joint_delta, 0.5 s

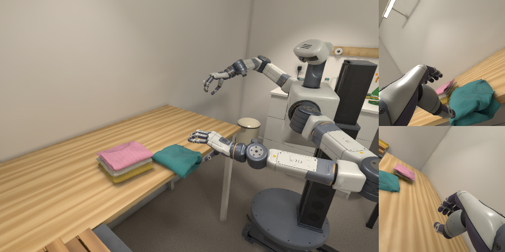R joints 116 39 -95 115 -118 43 -122, 547 14 987, 37 31 -88, 67 57 48, 27, tips 15 26 124, 21 67 125, 4 68 126, -12 68 122, -27 70 109. L joints 99 123 -104 128 26 1 56, 439 465 885, 77 -9 -63, -62 8 -78, 87, tips 15 4 125, 21 -98 125, 4 -99 125, -13 -99 122, -27 -97 106. Torso joints 471. Base. Camera 207 1147 1315, 34 -84 -42, -92 -38 1

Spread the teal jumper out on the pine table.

R500500500500500500500499t500500500i500500500m500500500r500500500l500499500 L540546361444467675440501t500501500i500499500m500500500r500500500l499498499 B500500500
